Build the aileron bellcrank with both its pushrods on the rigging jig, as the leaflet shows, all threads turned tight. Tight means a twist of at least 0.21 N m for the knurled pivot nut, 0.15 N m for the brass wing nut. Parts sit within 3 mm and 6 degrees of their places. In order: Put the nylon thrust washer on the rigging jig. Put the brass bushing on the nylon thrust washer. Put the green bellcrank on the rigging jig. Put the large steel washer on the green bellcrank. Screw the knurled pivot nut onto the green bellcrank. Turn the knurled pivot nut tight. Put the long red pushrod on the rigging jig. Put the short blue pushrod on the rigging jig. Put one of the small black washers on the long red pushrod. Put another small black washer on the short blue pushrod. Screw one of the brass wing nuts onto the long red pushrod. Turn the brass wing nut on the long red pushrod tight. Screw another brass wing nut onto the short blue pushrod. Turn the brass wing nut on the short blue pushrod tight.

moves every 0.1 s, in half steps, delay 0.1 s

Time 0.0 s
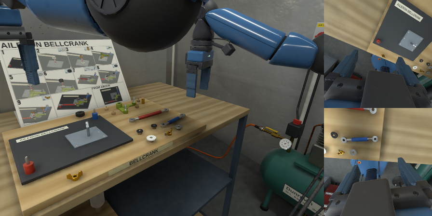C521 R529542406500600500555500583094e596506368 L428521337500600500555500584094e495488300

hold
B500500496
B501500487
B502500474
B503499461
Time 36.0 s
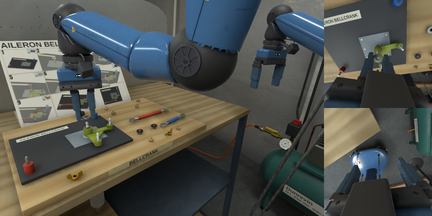C521 R596542429500600500594500535094e627506359 L449550371500600500594500533024e513504325

L500512500
L500510500
L500508500
L500508500
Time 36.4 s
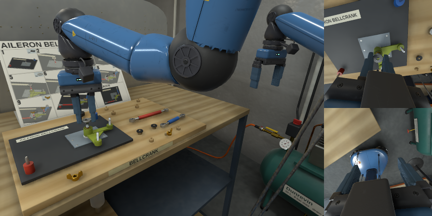C521 R596542429500600500594500535094e627506359 L449553372500600500594500534024e514504325

hold
hold
hold
L500512500
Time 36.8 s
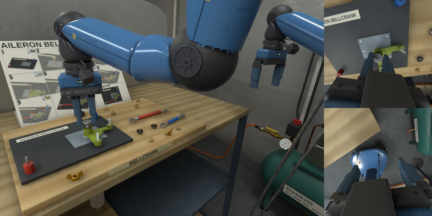C521 R596542429500600500594500535094e627506359 L449554372500600500594500534024e514504325

L500524500
L500518500
L500508500501500502510
hold
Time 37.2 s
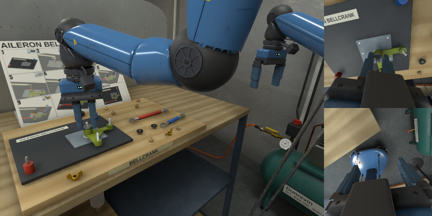C521 R596542429500600500594500535094e627506359 L449558372500600500594500534024e514504325

hold
hold
hold
hold
L502488499
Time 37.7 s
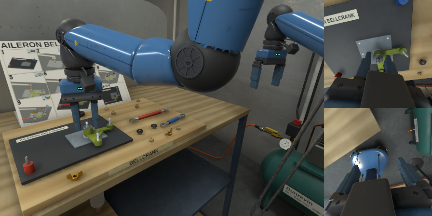C521 R596542429500600500594500535094e627506359 L449558372500600500594500534034e514504325

L499476503500498500500
L490476521500480500500
L479480542500460500508
L463488568500436500500
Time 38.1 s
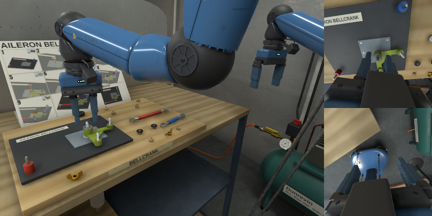C521 R596542429500600500594500535094e627506359 L448554375500600500590500544034e513504326

L452494587500418500500
L450496595500408500500
L450500595502406499500
L451504592502408499500
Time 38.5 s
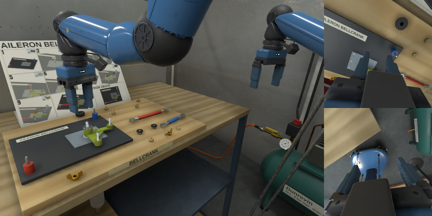C521 R596542429500600500594500535094e627506358 L437553394500600499546501589042e500497339

L454510586501414502500
L466520566501436502500
L478528540503460501500
L489518519503480501500
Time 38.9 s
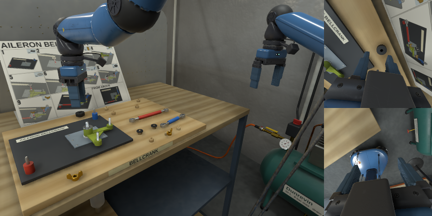C521 R596542429500600500594500535094e627506358 L429556410500600499492501600042e486484355

hold
hold
L501500497
L499504498
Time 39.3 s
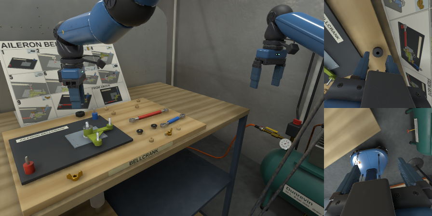C521 R596542429500600500594500535094e627506359 L428558412500600500487500599042e484481357

L500520500
L500534500
L502538499
L501534497
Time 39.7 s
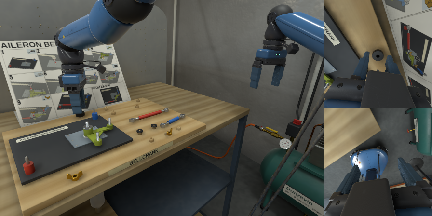C521 R596542429500600500594500535094e627506358 L428563412500600500487500599042e483480358

L500520500
L500508500
hold
L500500500
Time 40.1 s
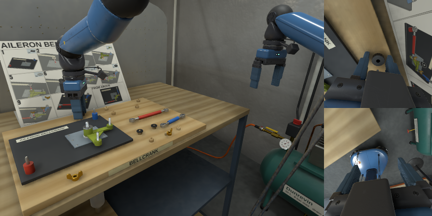C521 R596542429500600500594500535094e627506359 L428567412500600500487500599042e481477360

L500500500500500500460
L500500500500500500460
L500498500500500500460
hold
L500500500500500500462
hold
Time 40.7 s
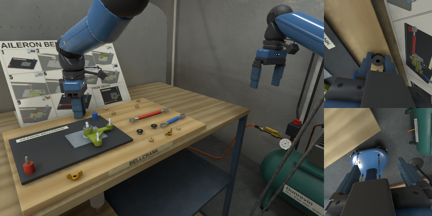C521 R596542429500600500594500535094e627506359 L428567412500600500487500599029e481477360

hold
hold
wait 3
L500484500
L501468497500498500500
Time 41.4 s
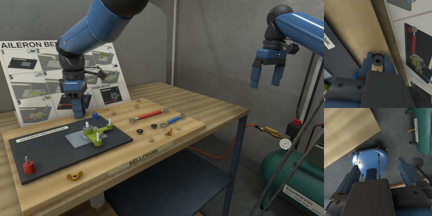C521 R596542429500600500594500535094e627506359 L428567412500600500487500599028e481477360

L504452494500492500500
L508444485500478500500
L519446466499448498500
L529456447499420498500
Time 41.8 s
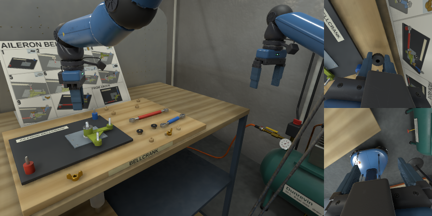C521 R596542429500600500594500535094e627506359 L428557410499600501479499598028e486484355

L533470436500406500500
L534484434500400500500
L534494435499400498500
L534498435499400498500
